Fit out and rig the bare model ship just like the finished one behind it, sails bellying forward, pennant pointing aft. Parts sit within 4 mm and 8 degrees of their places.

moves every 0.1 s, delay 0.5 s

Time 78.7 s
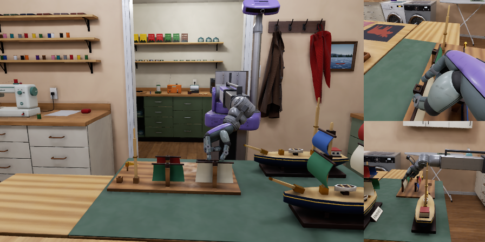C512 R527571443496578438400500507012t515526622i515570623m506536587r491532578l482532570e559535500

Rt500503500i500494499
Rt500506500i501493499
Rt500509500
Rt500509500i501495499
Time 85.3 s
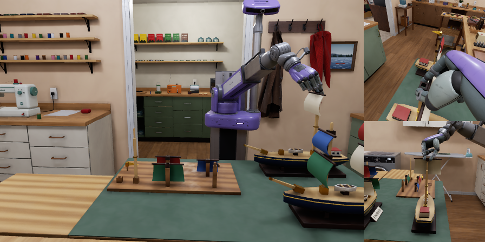C512 R630519481553585492492495400000t515537621i516563622m507533570r492529564l483531556e597489536

R500505501
R500504501
R499504501
R499505501
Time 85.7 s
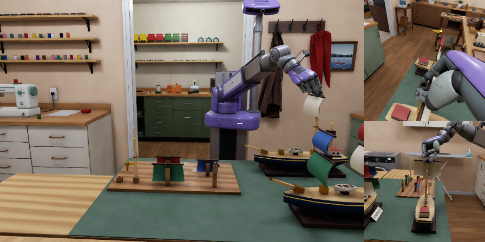C512 R629521481553585492492495400000t515537621i516563622m507533570r492529564l483531556e597491536

R499505501
R499504501
R499504501
R499504501
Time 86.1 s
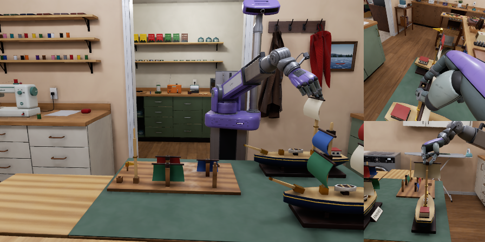C512 R630524481553585492492495400000t515537621i516563622m507533570r492529564l483531556e597493536

R499505501
R499505501
R499505501
R499504501
